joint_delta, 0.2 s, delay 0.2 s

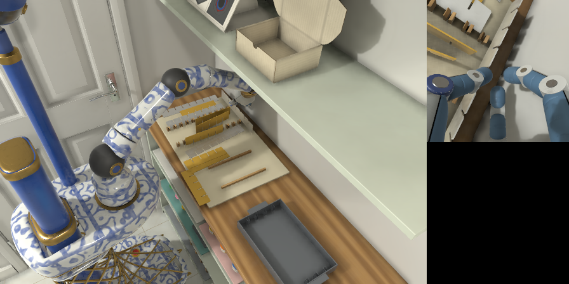R joints -8 56 -22 62 61 66 -26, 713 112 98, 21 56 -80, 98 -14 16, 16, tips 0 -16 146, 14 8 147, -14 8 146. Torso joints 540. Base. Camera -113 -831 1126, 41 56 -72, 80 -60 -1

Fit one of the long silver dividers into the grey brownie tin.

R511517508485510508515501t500500501i500500500m499500500 B500500500
